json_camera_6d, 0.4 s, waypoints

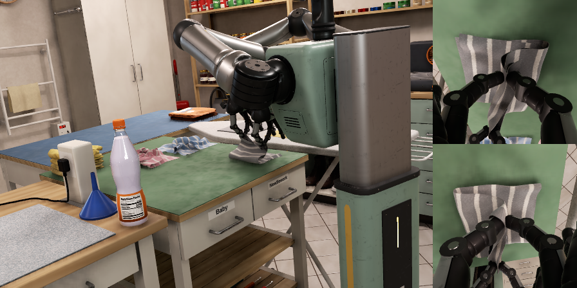R 104 -43 1801, 23 95 19, 73 -30 61, 0, tips 0 -9 145, 23 86 142, 0 6 146, -23 78 145. L 171 -11 1701, 4 91 41, -75 29 -59, 1, tips 0 11 145, 23 -85 142, 0 -8 146, -23 -84 142. Base. Camera 1347, -10 -97 -24
{"right": {"position": [0.104, -0.043, 1.801], "rotation": [-0.642, 0.001, 0.767, 0.730, -0.305, 0.612], "gripper": 0.000, "thumb": [0.000, -0.009, 0.145], "index": [0.023, 0.086, 0.142], "middle": [0.000, 0.006, 0.146], "ring": [-0.023, 0.078, 0.145]}, "left": {"position": [0.171, -0.011, 1.701], "rotation": [0.660, 0.281, -0.697, -0.751, 0.295, -0.591], "gripper": 0.001, "thumb": [0.000, 0.011, 0.145], "index": [0.023, -0.085, 0.142], "middle": [0.000, -0.008, 0.146], "ring": [-0.023, -0.084, 0.142]}, "base": [0.000, 0.000, 0.000]}

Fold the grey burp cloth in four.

{"right": {"position": [0.125, -0.020, 1.823], "rotation": [-0.631, 0.002, 0.776, 0.736, -0.312, 0.600], "gripper": 0.000, "thumb": [0.000, 0.003, 0.140], "index": [0.023, 0.086, 0.142], "middle": [0.000, -0.012, 0.138], "ring": [-0.023, 0.078, 0.145]}, "left": {"position": [0.188, 0.006, 1.718], "rotation": [0.651, 0.281, -0.705, -0.757, 0.305, -0.577], "gripper": 0.000, "thumb": [0.000, 0.005, 0.143], "index": [0.023, -0.084, 0.142], "middle": [0.000, -0.001, 0.143], "ring": [-0.023, -0.083, 0.143]}, "base": [0.000, 0.000, 0.000]}
